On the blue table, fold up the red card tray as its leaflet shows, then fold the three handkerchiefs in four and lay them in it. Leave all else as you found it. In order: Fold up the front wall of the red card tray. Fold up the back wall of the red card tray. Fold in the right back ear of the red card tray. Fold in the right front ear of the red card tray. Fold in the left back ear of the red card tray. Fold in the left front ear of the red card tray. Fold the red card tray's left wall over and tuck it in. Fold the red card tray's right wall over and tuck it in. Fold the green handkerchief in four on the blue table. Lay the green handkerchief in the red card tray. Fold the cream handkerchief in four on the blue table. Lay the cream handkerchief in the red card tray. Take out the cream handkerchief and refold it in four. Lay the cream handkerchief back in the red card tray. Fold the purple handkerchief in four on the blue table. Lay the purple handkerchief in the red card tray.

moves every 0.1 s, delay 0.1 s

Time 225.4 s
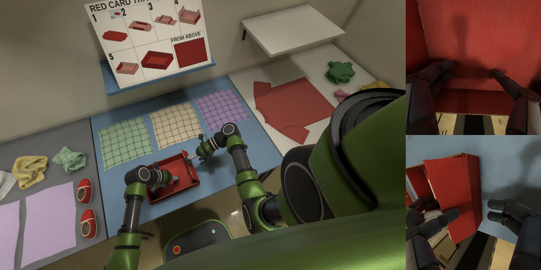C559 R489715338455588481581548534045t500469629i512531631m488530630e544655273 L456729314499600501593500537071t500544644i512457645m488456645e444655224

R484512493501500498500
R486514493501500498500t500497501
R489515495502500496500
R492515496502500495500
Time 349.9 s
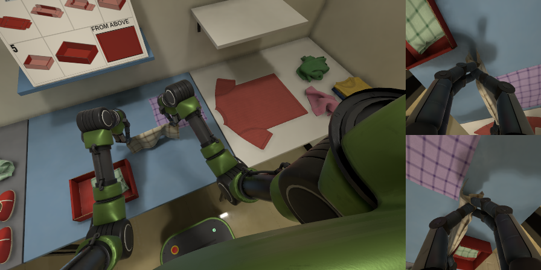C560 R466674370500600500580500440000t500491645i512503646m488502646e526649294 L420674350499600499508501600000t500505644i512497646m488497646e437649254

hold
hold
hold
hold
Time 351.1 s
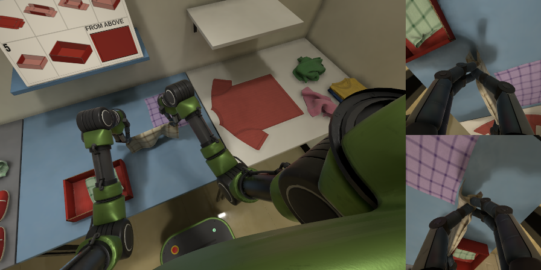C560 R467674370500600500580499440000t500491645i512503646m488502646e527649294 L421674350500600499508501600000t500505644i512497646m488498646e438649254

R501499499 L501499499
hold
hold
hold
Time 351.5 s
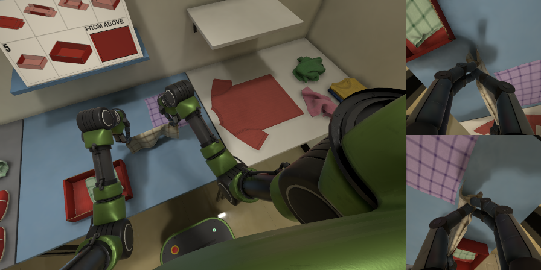C560 R467674370500600500580499440000t500491645i512503646m488502646e527649294 L421674350500600499508501600000t500505644i512497646m488498646e438649254

hold
hold
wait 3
R501501498 L500501498
R502503497 L501503496
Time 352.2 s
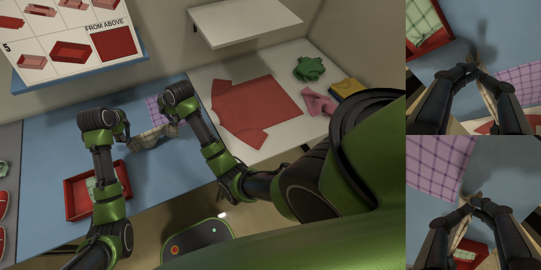C560 R467674370500600500580499440000t500491645i512503646m488502646e527649294 L421674350500600499508501600000t500505644i512497646m488498646e438649254

R503506494 L502506494
R504508492 L503508492501500500500
R505511490 L504510490
R505512489 L505512488
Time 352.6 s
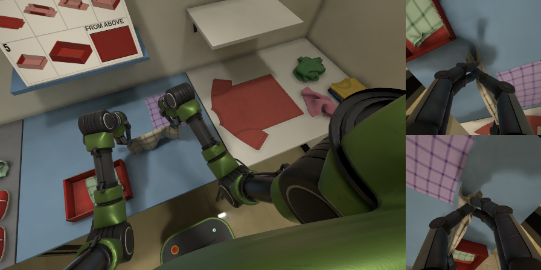C560 R468677368500600500580499440000t500491645i512503646m488502646e529650291 L422677348500600500508500600000t500505644i512497646m488498646e438650251

R506512487 L506512487
R507510487 L507511486
R508509485 L507509485
R507507485 L507508484
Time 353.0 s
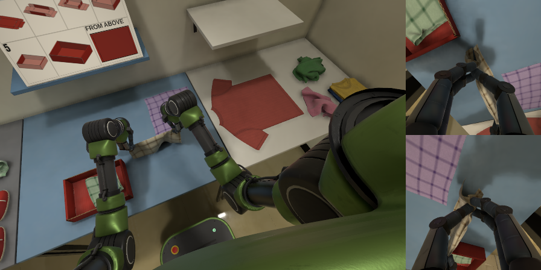C560 R469681365501600500580499440000t500491645i512503646m488502646e531651288 L424681344500600500508500600000t500505644i512497646m488498646e440651247

R507507483 L507507483
R507506483 L507506483
R508507483 L507506483
R508506484 L507506483
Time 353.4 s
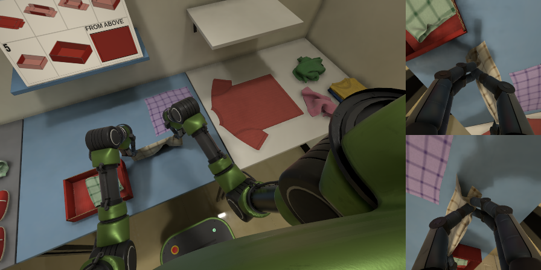C560 R472684358500600500580500440000t500491645i512503646m488502646e535653281 L427684338500600500508500600000t500505644i512497646m488498646e441653239

R508507484 L507507483
R508507484 L507508484
R507508484 L507508484
R507509485 L507509485
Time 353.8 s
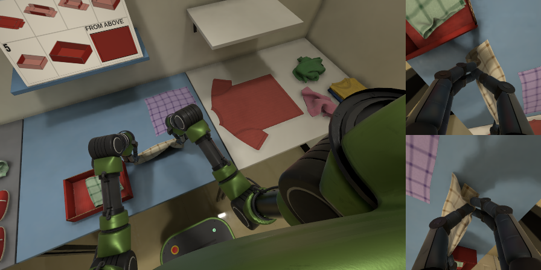C560 R474686353500600500580499440000t500491645i512503646m488502646e539654276 L429687332500600500508500600000t500505644i512497646m488498646e443654233

R507510485 L507510485
R507510485 L506510485
R507510485 L506510485
R507511486 L506510485
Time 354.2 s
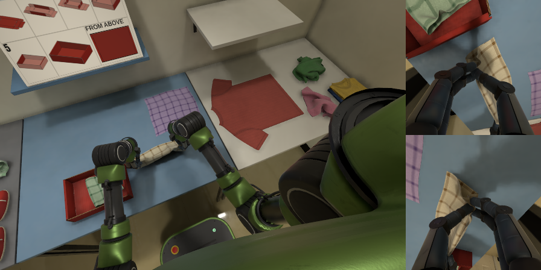C560 R477690348500600500580500440000t500491645i512503646m488502646e542655272 L431690328500600500508500600000t500504644i512497646m488500645e444655227

R507511486 L506511485m500516491
R507511486 L506511485
R507510486 L506511486
R507510485 L506511486
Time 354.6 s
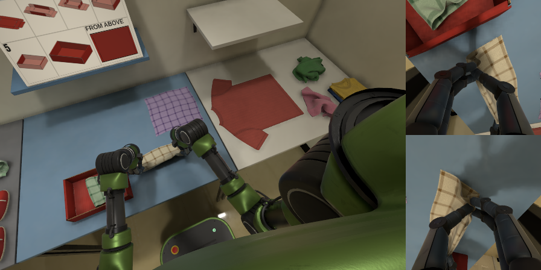C560 R479694344500600500580499440000t500491645i512503646m488502646e545655268 L433694323500600500508500600000t500504644i512497646m488500645e444655223

R507510485 L506510486
R507511485 L506510485
R507511486 L507510485
R507511486 L506511485
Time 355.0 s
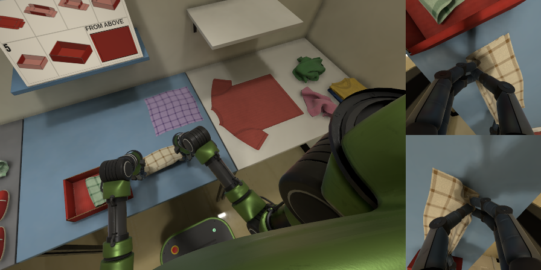C560 R481698339501600500580499440000t500491645i512503646m488502646e549655264 L435697319500600500508500600000t500504644i512497646m488500645e445655217

R507511486 L506511485
R507511486 L506511485
R506510487 L506510487
R505508488 L505509488
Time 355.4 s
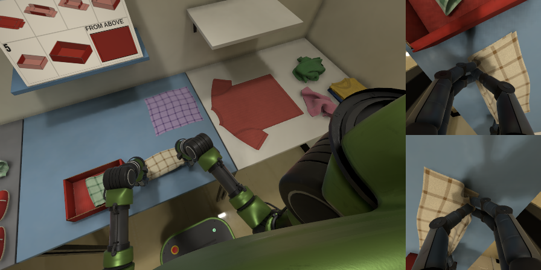C560 R483702335501600500580499440000t500491645i512503646m488502646e552654260 L437701314500600500508500600000t500505644i512497646m488500645e446654212

R504506491 L504507491
R503504493 L503505493
R503503496
hold
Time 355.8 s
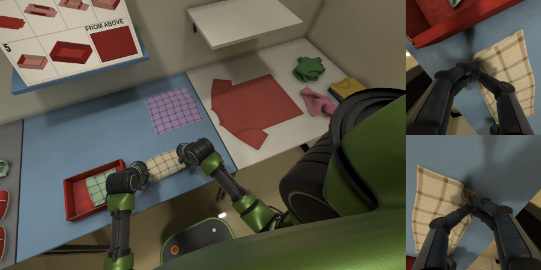C560 R484704332501600500580499440000t500491645i512503646m488502646e555654257 L439704311500600500508500600000t500504644i512497646m488501645e446654208

R501500499 L500500498
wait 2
Rt500525486 Lt500477486i500518490m500515491
Rt500515491i500492494m500491494 Lt500487492i500508494m500505496
Rt500495499i500510500m500511500 Lt500508499i500490499m500486501
Rt500481501i500521501m500517501 Lt500519501i500479500m500478501
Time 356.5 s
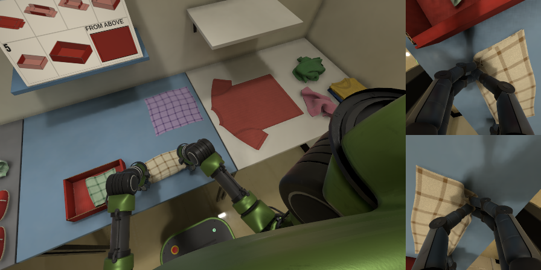C560 R484704331501600500580499440000t500491644i512504645m488503646e555654257 L439704311500600500508500600000t500504644i512496646m488499645e446654208

Rt500478502i500525502m500525502 Lt500523502i500479501m500480501
Ri500519501m500520501 Lt500520502i500482501m500481501
Rt500493500i500509500m500511500 Lt500510501i500491501
Rt500499500 Lm500493501
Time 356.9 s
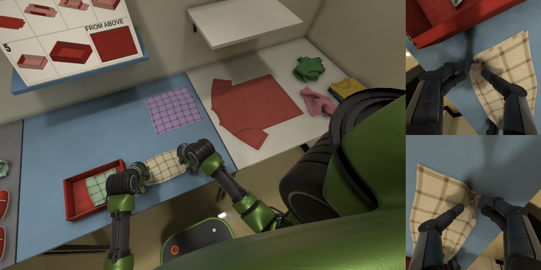C560 R484704332501600500580499440036t500472646i512526647m488524647e555654257 L439704311500600500508500600031t500525645i512476646m488479646e446654208

hold
hold
R500499499
R501494498 L501494499
R501489497 L501489497
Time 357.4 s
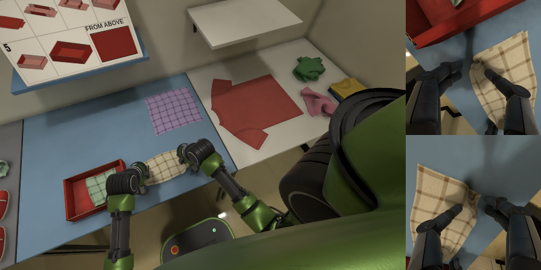C560 R484704331501600500580499440040t500471646i512528646m488528647e555654257 L439704311500600500508500600040t500529646i512473647m488472647e446654208

R502486496 L502485496
R502485496 L502485495
R502484496 L502485496
R502485496 L502485496
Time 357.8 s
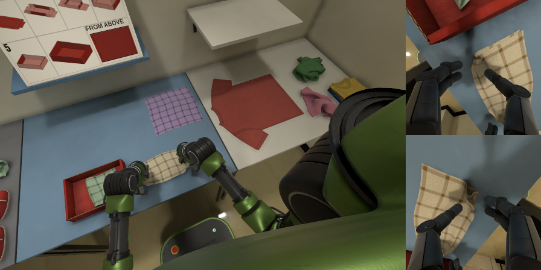C560 R485699331500600500580500440040t500471646i512528646m488528647e556653256 L439699310500600500508500600040t500529646i512473647m488472647e446654207

R501489497 L501489497
hold
hold
hold
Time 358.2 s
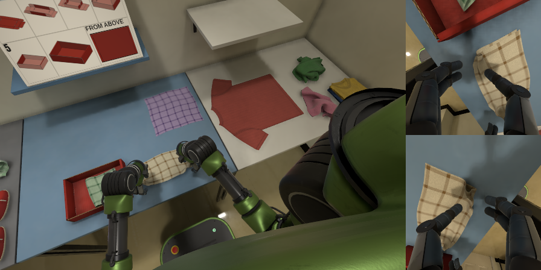C560 R485696330501600500580499440040t500471646i512528646m488528647e556653256 L440696309500600500508500600040t500529646i512473647m488472647e446653207

hold
hold
L501500500
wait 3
R499498500500498501500t500496500i500504500m500504500 L499495500500501500500
R498497501500495501500t500490500i500510500m500510500 L497490501500502500500
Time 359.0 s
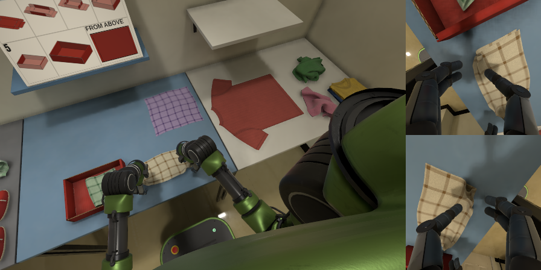C560 R485696330501600500580499440040t500471646i512528646m488528647e556653256 L440696309500600500508500600040t500529646i512473647m488472647e446654207

R495495503500492500500i500509500 L493483504501504500500
R493494504500489500500 L490478506501505500500
R490492505500486500500 L484474507500506500500
R489493505500484500500 L479474507500507500500
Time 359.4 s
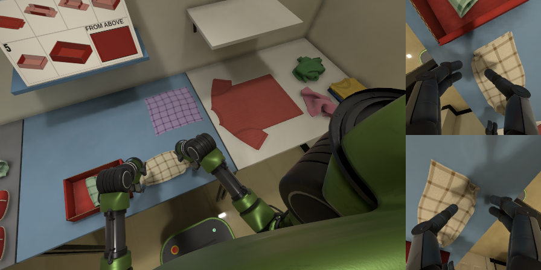C560 R483694331500600500586500449058t500462646i512537646m488537647e553654259 L437690311500600500513500599040t500529646i512473647m488472647e446654211

R487494504500483500500 L472478507500509500500
R486497502500482500500 L468485506500510500500
R485499501500482500500 L464489506500511500500
R485500500500482501500 L461492505500511500500
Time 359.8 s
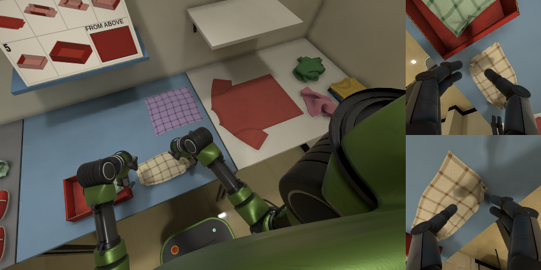C560 R478693333500600500595500468059t500461646i512538646m488537647e549655263 L427683313500600500523500597040t500529646i512473647m488472647e446655219

R485501500500482501500 L460494505500511500500
R485501499500482500500 L459494505500511501500
R485502499500483500500 L460495505500511501500
R485502499500483500500 L460496504500511501500
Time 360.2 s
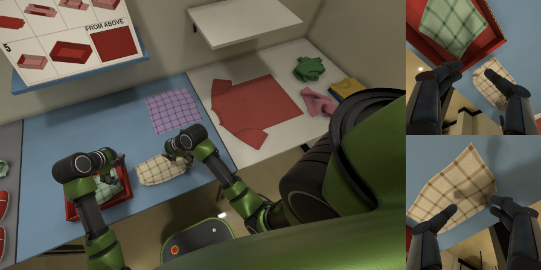C560 R474693333500600500599500487059t500461646i512538646m488537647e547655266 L415681315500600500534500594040t500529646i512473647m488472647e443655225

R485502499500483501500 L460498503500510500500
R485501500500482500500 L459499503500510500500
R484502499500482500500 L459501502500510500500
R484503499500482500500 L459502502500511500500
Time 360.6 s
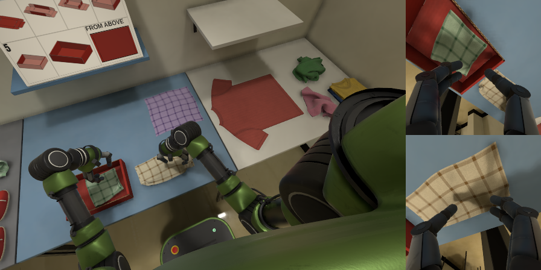C560 R468694333500600500599500511059t500461646i512538646m488537647e541655272 L399681317500600500548499588040t500529646i512473647m488472647e436654235

R484506499500482501500 L460502501499511500500
R484509498500483500500 L460502502500510501500
R485512497500484500500 L463502502500509501500
R487514497500486500500 L467502501500508501500
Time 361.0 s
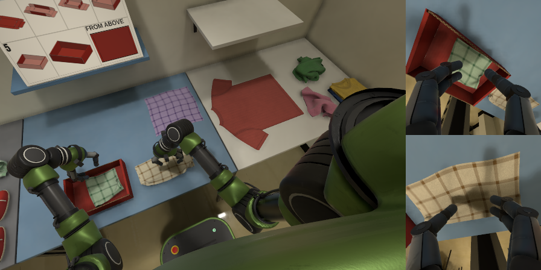C560 R463696332500600500596500529059t500461646i512538646m488537647e538654275 L386682318500600500557500582040t500529646i512473647m488472647e429652240

R490512497499489501500 L475501500500507500500
R493509498499492501500 L483500500500505500500
R496505499 L491499500
R499502499500498500500
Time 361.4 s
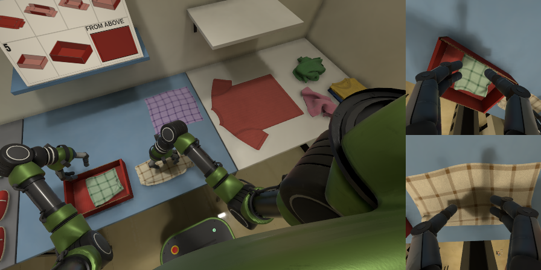C560 R458701331500600500590500544059t500461646i512538646m488537647e535654278 L376683318500600500565500576040t500529646i512473647m488472647e423649245

hold
L501499499
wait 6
R502502500
R502506500
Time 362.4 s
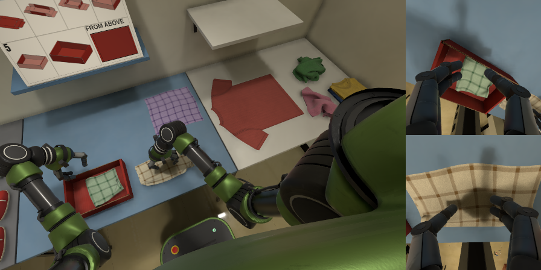C560 R458701331500600500590500545059t500461646i512538646m488537647e535654278 L375682318500600500565500576040t500529646i512473647m488472647e422649245

R501510500
R501512499
R501511499
R501508499
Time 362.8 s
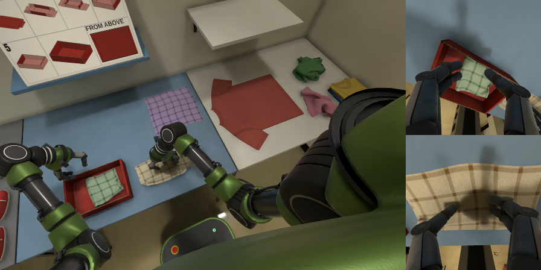C560 R458705331500600500590500545059t500461646i512538646m488537647e535654278 L375683318500600500565500576040t500529646i512473647m488472647e422649245

R501506499
hold
R501504499t500499500
R501503499
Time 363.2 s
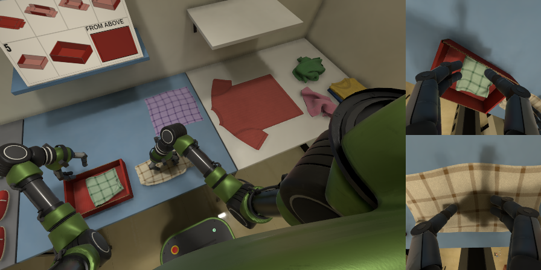C559 R458705332500600500590500545059t500462645i512538646m488538646e534654279 L375683318500600500565500576040t500529646i512473647m488472647e422649246

Rm500500501
Ri500500501
hold
Rt500498500
hold
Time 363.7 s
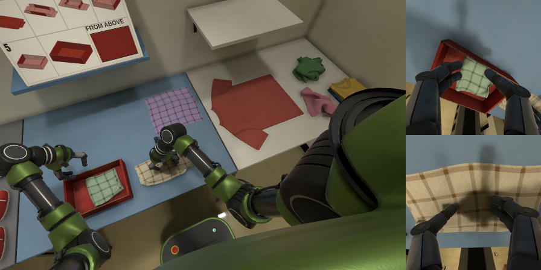C560 R458705332501600500590499544060t500461645i512538647m488538646e535654279 L375682318500600500565500576040t500529646i512473647m488472647e422649246

hold
Rt500505500i500495500m500495500
hold
R502502499
Rt500505500i500495500m500495500
R501503499t500505500i500495500m500495500
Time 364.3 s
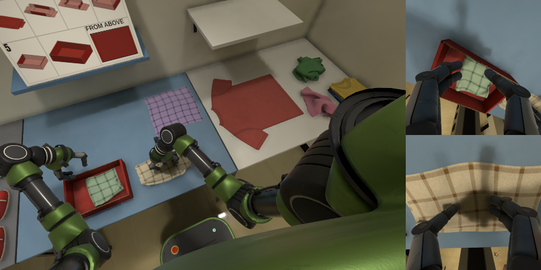C560 R458705332501600500590499544054t500464645i512536646m488535646e535654279 L375682318500600500565500576040t500529646i512473647m488472647e422649245

Rt500505500i500495500m500495500
Rt500505500i500495500m500495500
Rt500505500i500495500m500495500
Rt500505500i500495500m500495500
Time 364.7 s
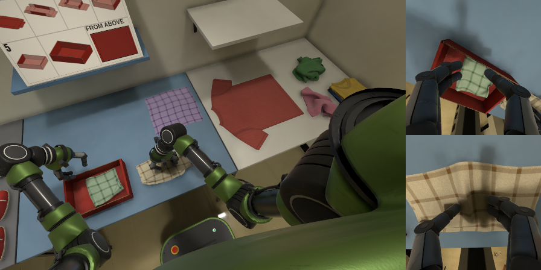C560 R458705332500600500590500545045t500469645i512531646m488531646e535654279 L375682318500600500565500576040t500529646i512473647m488472647e422649245

Rt500505500i500495500
Rt500505500m500496500
Rt500505500i500496500m500496500
Rt500505500i500496500m500496500
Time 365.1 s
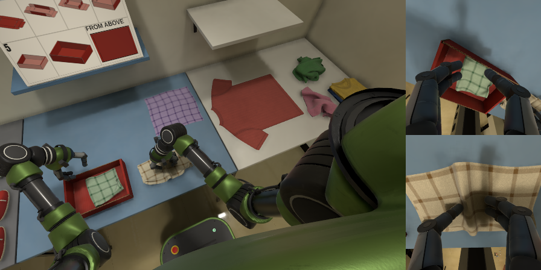C560 R458705332500600500590500545036t500475645i512527646m488527646e535654279 L375682318500600500565500576040t500529646i512473647m488472647e422649245

Rt500505500i500496500m500496500
Rt500504500i500496500m500496500
Rt500504500i500496500m500496500
Rt500504500i500496500m500496500
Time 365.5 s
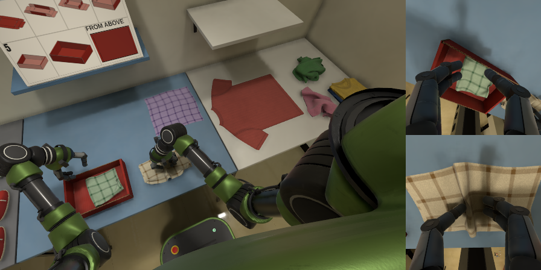C560 R458705332500600500590500545027t500479645i512524646m488524646e535654279 L375682318500600500565500576040t500529646i512473647m488472647e422649245

Rt500504500i500496500
Rt500504500i500496500m500496500
Rt500504500
R502504499t500504501i500496501m500496501
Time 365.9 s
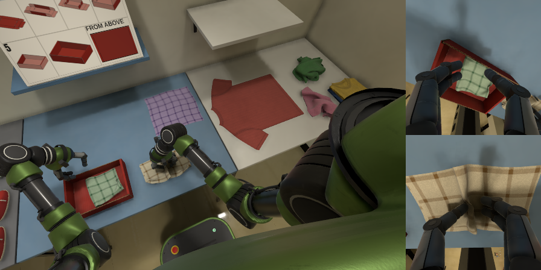C560 R458705332500600500590500545020t500483645i512520646m488520646e535654279 L375682318500600500565500576040t500529646i512473647m488472647e422649245

Rt500504501
R502503499t500504500i500496500m500496500
Rt500506500i500495500m500495500
Ri500495500m500495500
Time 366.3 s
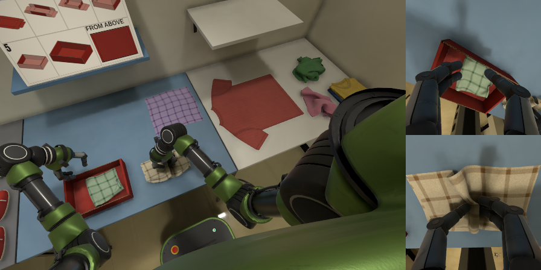C560 R458705332500600500590500545012t500487646i512517647m488517647e535654279 L375682318500600500565500576040t500529646i512473647m488472647e422649246

Rt500501500i500495500m500495500
Rt500499500i500495500m500495500
Ri500495500m500495500
Ri500495500m500495500
R501503499i500494500m500495500
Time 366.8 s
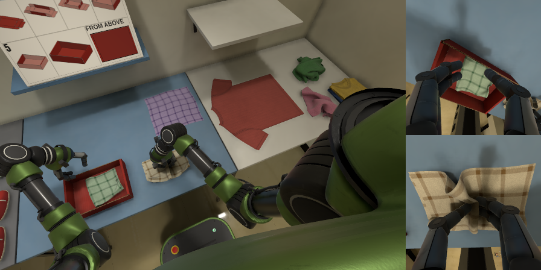C560 R458705332500600500590500545006t500489646i512511647m488512647e535654279 L375682318500600500565500576040t500529646i512473647m488472647e422649245

Ri500494500m500494500
Ri500494500m500494500
Ri500494500m500494500
Ri500494500m500494500
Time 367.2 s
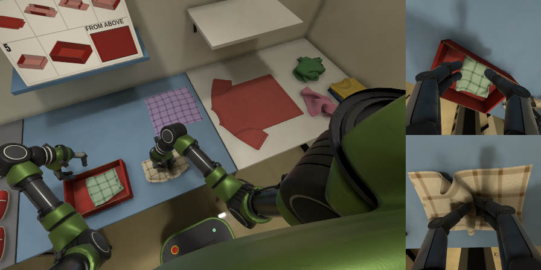C560 R458705332500600500590500545002t500488646i512507647m488508647e535654279 L375682318500600500565500576040t500529646i512473647m488472647e422649245

Ri500494499m500494499
Rt500508497i500495497m500495497
R501503498t500515494i500490495m500491495
Rt500519491i500487493m500488493
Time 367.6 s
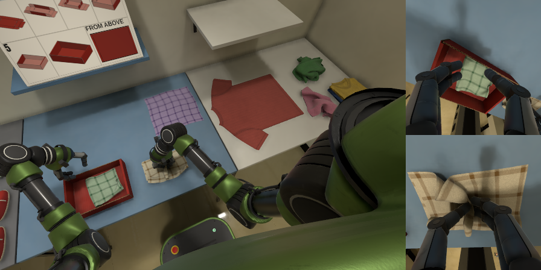C560 R458705332500600500590500545000t500488646i512503647m488503646e535654279 L375682318500600500565500576040t500529646i512473647m488472647e422649245

hold
R502503499m500489495
hold
hold
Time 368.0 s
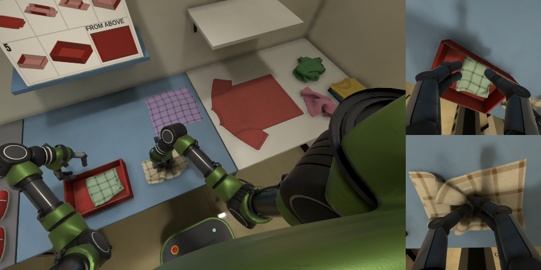C560 R458705332500600500590500545000t500489645i512503646m488502646e535654279 L375682318500600500565500576040t500529646i512473647m488472647e422649245

R502504499
hold
hold
R502503499
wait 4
R503504499
hold
hold
R502503499
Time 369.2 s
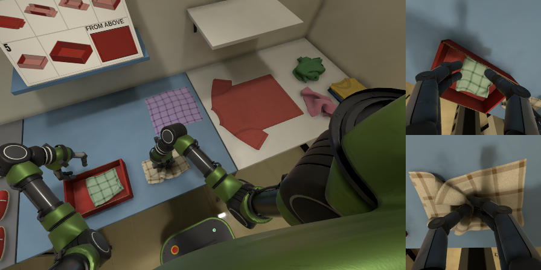C560 R458705332499600500590501545000t500489645i512503646m488503646e535654279 L375682318500600500565500576040t500529646i512473647m488472647e422649245

hold
hold
R502504499
hold
hold
R502503499
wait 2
R502499499
R502497499
R502493499
R502489499
R501484499
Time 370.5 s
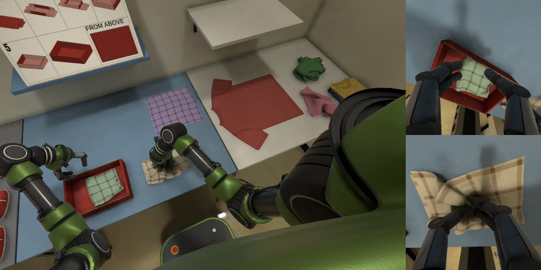C560 R458704331500600500590500545000t500490645i512502646m488502646e535654278 L375682318500600500565500576040t500529646i512473647m488472647e422649245

R501480500
R500478500
R501478500
R501479499
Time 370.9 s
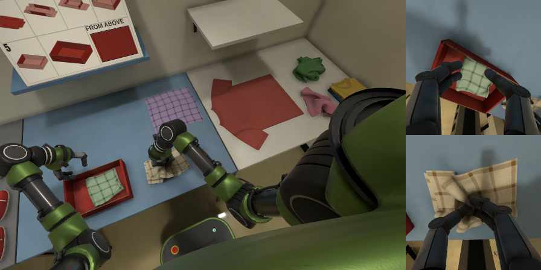C560 R458697331500600500590500545000t500490645i512502646m488502646e534653279 L375682318500600500565500576040t500529646i512473647m488472647e422649245

R501479499
R500479499
R500478500
R500478500
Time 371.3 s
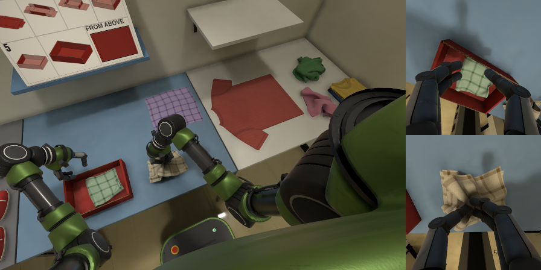C560 R458690331500600500590500545000t500490645i512502646m488502646e533653280 L375682318500600500565500576040t500529646i512473647m488472647e422649245

R501478500
R501479499500500499500
R501479499
R501479499
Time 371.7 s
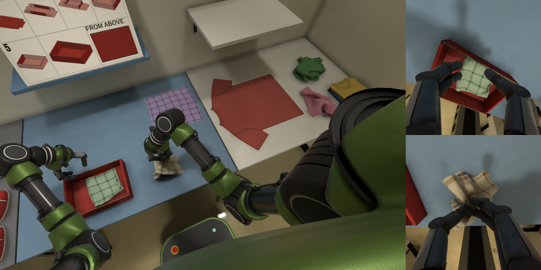C560 R458683331500600500590500545000t500490645i512502646m488502646e532653281 L375682318500600500565500576040t500529646i512473647m488472647e422649245

R501478499
R501480499
R501482499
R501487499
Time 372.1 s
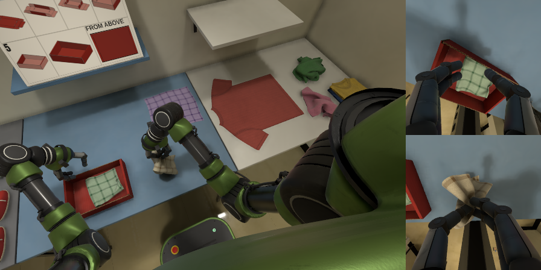C560 R458676331501600500590499544000t500490645i512502646m488502646e530652283 L375682318500600500565500576040t500529646i512473647m488472647e422649245

R500490500
hold
R501497500
hold
